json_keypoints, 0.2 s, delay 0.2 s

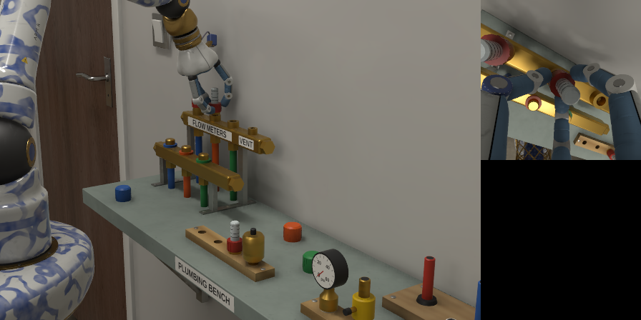R 639 -13 203, 36 -16 -92, -39 -92 1, 25, tips 0 -20 146, 20 9 147, -16 11 144. Base. Camera -685 -931 541, 81 52 -28, 54 -84 0
{"arm": {"points": [596.2, 5.8, 313.6, 647.6, 7.4, 202.8, 630.1, -34.2, 203.3], "thumb": [0.0, -20.2, 145.9], "index": [20.0, 8.9, 147.4], "middle": [-16.3, 11.0, 143.6]}, "base": [0.0, 0.0, 0.000]}

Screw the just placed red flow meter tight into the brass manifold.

{"arm": {"points": [596.9, 4.6, 311.8, 636.0, 10.7, 195.6, 645.8, -39.0, 208.0], "thumb": [0.0, -24.2, 146.0], "index": [22.9, 10.1, 147.0], "middle": [-19.3, 13.0, 143.9]}}
